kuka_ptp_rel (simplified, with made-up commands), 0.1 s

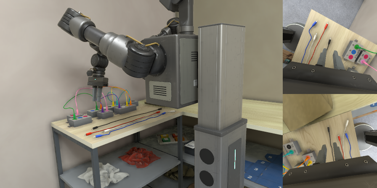R joints 123 16 -127 112 -67 21 90, 485 -210 159, -1 -20 -98, -100 4 0, 22. L joints 120 17 -123 108 -73 23 99, 488 213 160, -5 22 -97, 97 26 0, 22. Torso joints 679. Base. Camera -517 761 380, 74 -64 -18, -66 -75 -5

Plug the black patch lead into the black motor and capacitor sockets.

R: PTP_REL {A1 -2.47, A2 -2.33, A3 -1.60, A4 -0.62, A5 -1.17, A6 -2.29, A7 0.62}
L: PTP_REL {A1 -2.51, A2 -3.03, A3 -1.43, A4 -2.06, A5 -0.91, A6 -0.84, A7 -0.34}
